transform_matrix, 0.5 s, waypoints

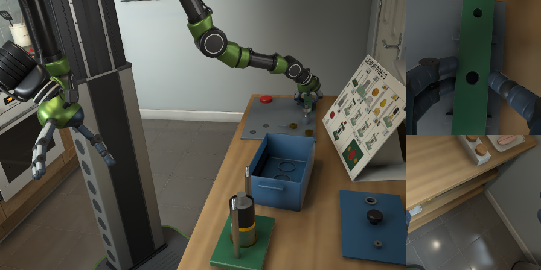R 455 -355 333, 67 -24 -71, 1 -95 32, 126, tips 0 -75 146, 12 74 147, -12 74 147. L 298 737 32, -27 43 -86, 85 52 0, 27, tips 0 21 145, 12 -22 146, -12 -22 146. Base. Camera 1102 -579 707, -67 58 -47, 69 72 -9
right matrix: 0.746 0.006 0.666 0.455 0.219 -0.946 -0.237 -0.355 0.629 0.323 -0.708 0.333; gripper: 0.126; thumb: 0.000 -0.075 0.146; index: 0.012 0.074 0.147; middle: -0.012 0.074 0.147
left matrix: -0.451 0.852 -0.266 0.298 0.735 0.524 0.430 0.737 0.506 -0.002 -0.863 0.032; gripper: 0.027; thumb: 0.000 0.021 0.145; index: 0.012 -0.022 0.146; middle: -0.012 -0.022 0.146
base: 0.000 0.000 0.000

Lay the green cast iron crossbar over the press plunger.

right matrix: 0.747 0.006 0.665 0.455 0.217 -0.948 -0.235 -0.355 0.629 0.319 -0.709 0.333
left matrix: -0.448 0.854 -0.263 0.298 0.736 0.520 0.435 0.737 0.508 0.001 -0.861 0.055; gripper: 0.012; thumb: 0.000 0.001 0.137; index: 0.012 -0.005 0.141; middle: -0.012 -0.008 0.141
